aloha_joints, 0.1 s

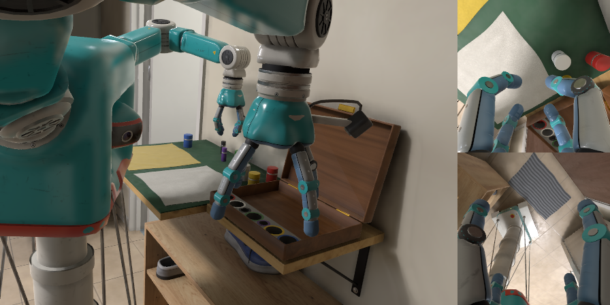R joints 122 91 -107 126 -65 82 25, 342 -332 240, -1 -1 -100, -90 -43 1, 126, tips 0 -73 123, 72 0 123, 0 72 123, -72 0 123. L joints 82 89 -79 119 -79 82 81, 381 369 156, -1 0 -100, 82 57 -1, 43, tips 0 28 123, 28 0 123, 0 -28 123, -28 0 123. Torso joints 482. Base. Camera 226 -760 427, 14 95 -29, 99 -12 8
[1.432, 1.562, -1.378, 2.085, -1.374, 1.423, 1.421, 0.34, 0.000, 0.028, 0.123, 0.028, 0.000, 0.123, 0.000, -0.028, 0.123, -0.028, 0.000, 0.123, 2.123, 1.593, -1.874, 2.199, -1.140, 1.435, 0.445, 1.00, 0.000, -0.073, 0.123, 0.072, 0.000, 0.123, 0.000, 0.072, 0.123, -0.072, 0.000, 0.123, 0.482, 0.000, 0.000, 0.000]

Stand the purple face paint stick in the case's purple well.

[1.392, 1.616, -1.390, 2.041, -1.388, 1.395, 1.480, 0.34, 0.000, 0.028, 0.123, 0.029, 0.000, 0.123, 0.000, -0.029, 0.123, -0.029, 0.000, 0.123, 2.123, 1.592, -1.874, 2.200, -1.140, 1.436, 0.445, 1.00, 0.000, -0.073, 0.123, 0.072, 0.000, 0.123, 0.000, 0.072, 0.123, -0.072, 0.000, 0.123, 0.482, 0.000, 0.000, 0.000]
